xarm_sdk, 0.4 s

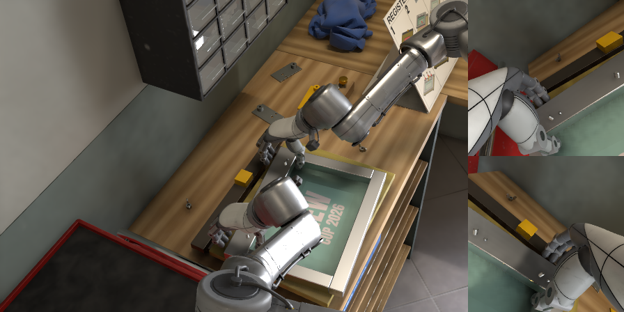R 655 -228 863, 0 0 -100, 100 5 0, 64, tips 12 11 134, 25 91 135, 6 91 135, -11 91 131. L 644 16 863, 0 0 -100, -100 -5 0, 63, tips 12 -11 134, 25 -91 136, 6 -91 135, -11 -91 131. Base. Camera 222 631 1926, 38 -57 -73, -88 -45 -11
right.set_servo_cartesian([655.1, -228.0, 863.3, -179.9, -0.1, 92.6])
right.set_gripper_position(523)
right.move_thumb(12.1, 10.9, 133.9)
right.move_index(24.7, 90.8, 135.4)
right.move_middle(6.3, 91.0, 135.3)
right.move_ring(-11.2, 91.4, 131.3)
left.set_servo_cartesian([643.7, 15.7, 862.8, -180.0, -0.1, -87.3])
left.set_gripper_position(518)
left.move_thumb(12.1, -11.4, 134.1)
left.move_index(24.7, -90.7, 135.7)
left.move_middle(6.3, -90.8, 135.3)
left.move_ring(-11.2, -91.5, 131.3)
base.move(0.0, 0.0, 0.0)

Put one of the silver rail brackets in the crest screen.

right.set_servo_cartesian([655.0, -227.8, 862.6, -180.0, -0.1, 92.6])
right.set_gripper_position(486)
right.move_thumb(12.6, 14.4, 133.9)
right.move_index(24.7, 87.3, 135.4)
right.move_middle(6.3, 87.5, 135.3)
right.move_ring(-11.2, 87.9, 131.3)
left.set_servo_cartesian([643.6, 15.4, 863.0, -179.9, -0.1, -87.3])
left.set_gripper_position(490)
left.move_thumb(12.6, -14.4, 134.1)
left.move_index(24.7, -88.2, 135.7)
left.move_middle(6.3, -87.3, 135.4)
left.move_ring(-11.2, -88.0, 131.3)
base.move(0.0, 0.2, 0.0)
